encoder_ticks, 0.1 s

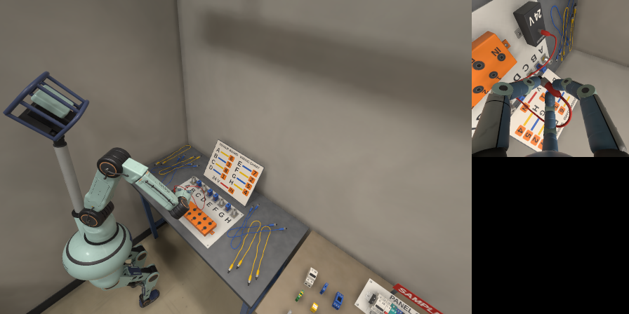R joints 49 16 115 63 80 -124, 389 -147 199, 49 70 -52, 50 26 82, 20, tips 0 -27 147, 12 5 146, -13 6 146. Torso joints 262. Base. Camera -3 -928 1191, 55 54 -64, 74 -67 7
2610,2227,3358,2769,2964,638,20,0,-27,147,12,5,146,-13,6,146,262,0,0,2048

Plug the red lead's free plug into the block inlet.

2567,2280,3367,2774,2881,513,5,0,-27,147,4,5,142,-4,6,143,262,0,0,2048
